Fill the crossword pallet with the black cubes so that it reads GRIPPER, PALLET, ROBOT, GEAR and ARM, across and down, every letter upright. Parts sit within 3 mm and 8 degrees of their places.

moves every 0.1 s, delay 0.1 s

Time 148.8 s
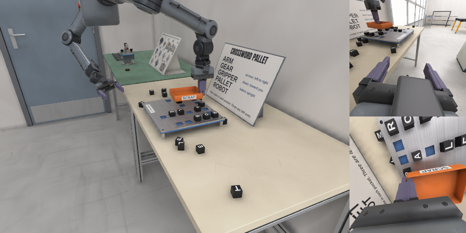C526 R530596503500600500403500476002e480493462 L416607538566518427425518437094e329546632

R500500500
hold
R499497501500499500500
R494486508500491500500
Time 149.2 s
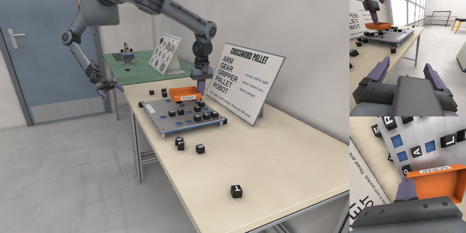C526 R530596503500600500403500476002e480492461 L416607538566518427425518437094e329546632

R487477516500480500500
R480483525500470501500
R475494533500462501500
R472500538500457500500
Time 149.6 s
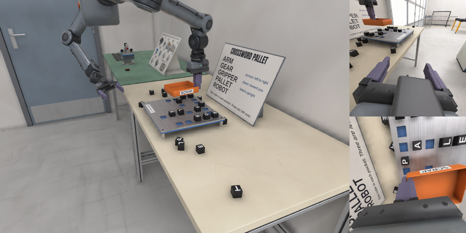C526 R523589512500600500418500443002e480491461 L416607538566517427424518437094e329546632

R470501538500455500500
R469500538500454501500
R469500538500454501500e517506516
R470500539500454500500e519507519
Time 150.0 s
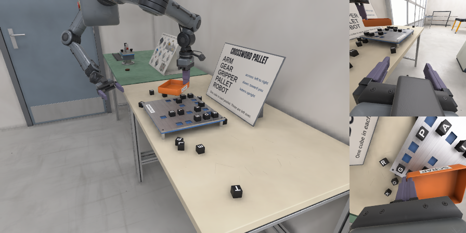C526 R508590531500600500484500401002e486494467 L416607538566518427425518437094e329546632

R470499539501454500500e520509524
R469500539500455501500e525505529
R469500539500455501500e529499536
R470499539500454500500e531493543
